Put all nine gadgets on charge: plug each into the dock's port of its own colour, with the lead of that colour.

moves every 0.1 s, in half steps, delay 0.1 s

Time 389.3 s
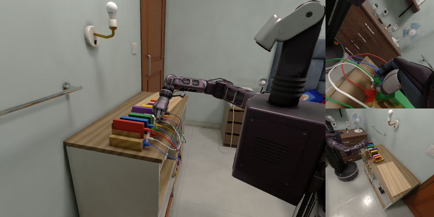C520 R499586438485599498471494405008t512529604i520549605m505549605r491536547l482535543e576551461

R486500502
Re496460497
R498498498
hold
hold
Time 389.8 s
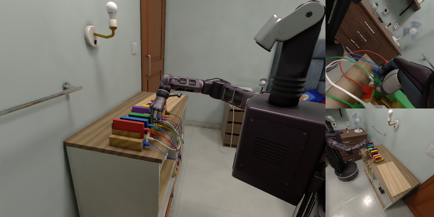C520 R496586439485599499471495404008t512529604i520549605m505549605r491536547l482535543e572551459

hold
R496498497
R494498497t503516494
R494498499
R494498499
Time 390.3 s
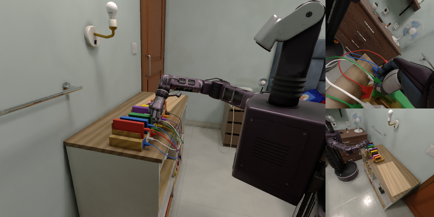C520 R495586439485599499471494404008t512529604i520549605m505549605r491536547l482535543e571551459

hold
Re498474498
R498498496
R498496496
R500496498
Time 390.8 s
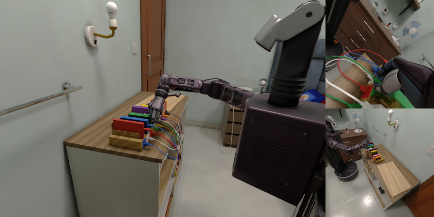C520 R495586439485599499471494404008t513528604i520549605m505549605r491536547l482535543e570551459

R500496502
R500500502
R500502500
R500504498
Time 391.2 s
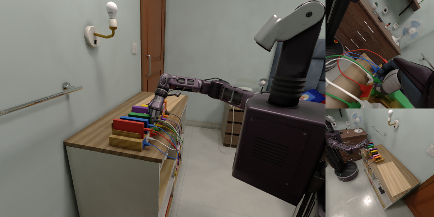C520 R494586439485599499471494404008t513528604i520549605m505549605r491536547l482535543e570551459

R500504496
R499502494
R499500494
R499498494
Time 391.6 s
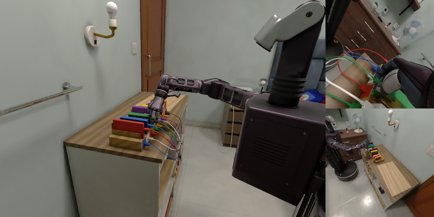C520 R494587439485599499471494404008t513528604i520549605m505549605r491536547l482535543e570551459

R499496492
Rt501517494
hold
R502498496
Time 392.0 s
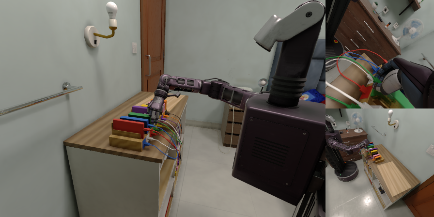C520 R494586438485599499471495404008t513528604i520549605m505548605r491536547l482535543e570551459

hold
Re502448498
hold
Rt499517494i499491497m500495497
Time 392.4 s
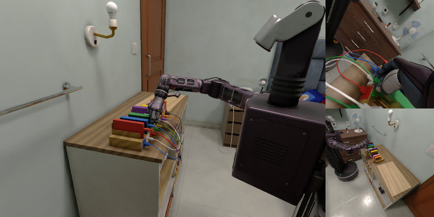C520 R494587438485599499472494404008t514528604i520549605m505548605r491536547l482535543e570547459

hold
hold
hold
hold
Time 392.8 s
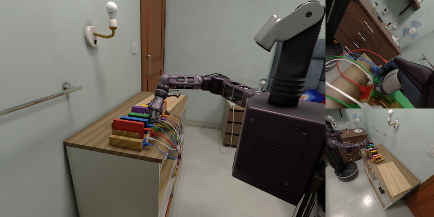C520 R494586438485599499471494404008t513528604i521549605m505548605r491536547l482535543e571545459

R500498498
R500500502
R498500504
R495500507
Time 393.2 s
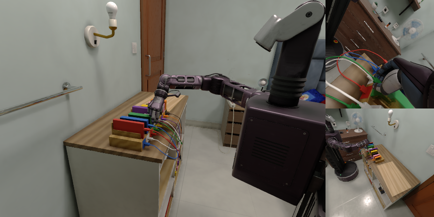C520 R494586439485599499471494404008t512528604i521548605m505549605r491536547l482535543e570545459

R491500505
R489500505
R488498503
R488498503
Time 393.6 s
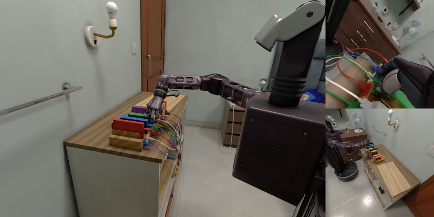C520 R493587440485599499472494404008t512528604i521548605m506550605r491536547l482535543e569545458

hold
hold
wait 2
R498500500t500508497i498495498m499496498
R502500500t499500500i500499500m500499500
